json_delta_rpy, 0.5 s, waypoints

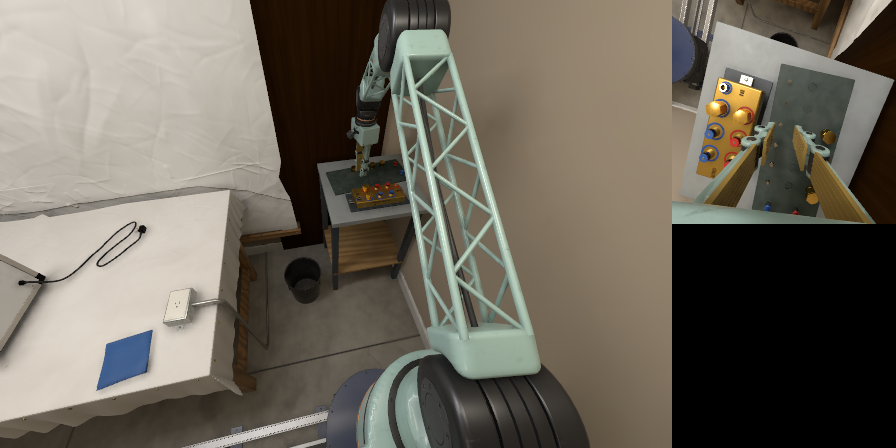R 995 -130 108, -2 0 -100, 99 16 -2, 38. Camera 56 194 859, 63 -13 -77, -20 -98 0

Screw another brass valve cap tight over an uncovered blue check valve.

{"arm": {"position": {"x": 98.4, "y": 2.5, "z": -15.3}, "rotation": {"roll": -0.2, "pitch": -1.0, "yaw": 33.9}}}
